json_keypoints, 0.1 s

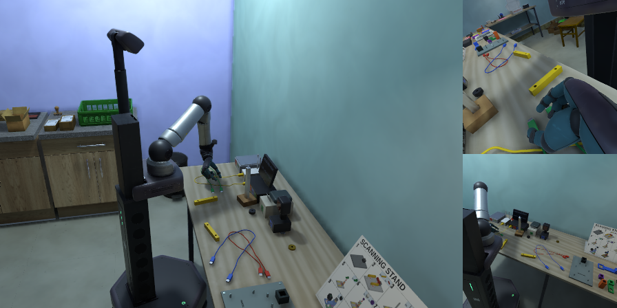R 404 70 69, 36 -73 -59, -90 -44 0, 16, tips 15 25 124, 15 68 125, 6 43 74, -10 41 66, -21 39 59. Base. Camera -429 -1578 1096, 44 79 -43, 88 -48 2
{"arm": {"points": [360.7, 156.7, 139.2, 419.8, 77.5, 68.8, 387.8, 61.8, 68.7], "thumb": [14.7, 25.2, 124.5], "index": [15.1, 68.4, 125.4], "middle": [5.9, 43.3, 74.2], "ring": [-9.9, 40.5, 66.0], "little": [-21.0, 39.4, 59.4]}, "base": [0.0, 0.0, 0.000]}

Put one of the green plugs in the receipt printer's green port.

{"arm": {"points": [356.5, 183.9, 129.1, 390.6, 92.5, 57.0, 355.2, 86.4, 56.8], "thumb": [14.4, 25.0, 124.2], "index": [15.0, 68.2, 125.3], "middle": [5.8, 43.5, 74.5], "ring": [-9.9, 40.5, 65.4], "little": [-21.4, 39.4, 58.8]}, "base": [0.2, 0.0, 0.000]}
